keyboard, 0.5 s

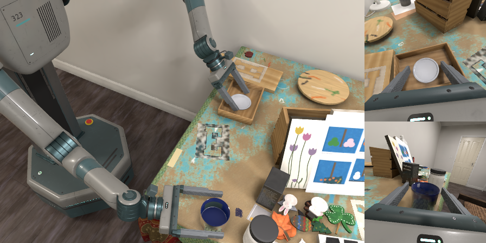R 109 798 322, 100 7 -7, -7 0 -100, 110. L 244 833 819, 60 72 -35, -51 0 -86, 104. Camera 1607, 0 77 64, 100 -1 0

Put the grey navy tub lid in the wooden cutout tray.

R> a78 r18 w5 L> a38 r79 w23
